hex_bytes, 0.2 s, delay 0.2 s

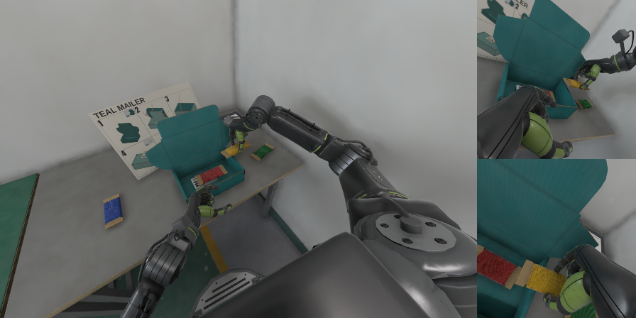R -9 448 485, -7 99 -13, -50 8 86, 26, tips 15 18 124, 15 74 125, 6 45 63, -10 43 56, -22 42 51. L -55 456 255, 77 38 51, 55 -1 -83, 45, tips 15 -6 124, 15 -88 125, 6 -44 74, -10 -41 66, -22 -39 60. Base. Camera 575, 0 74 68, 100 0 0

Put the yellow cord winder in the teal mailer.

A1E7FB86B7AE7FF7C8E148008008008008008008008008008008008008008008007FE7FC800800800800899800800800800800800800800800800800800800800800800800800
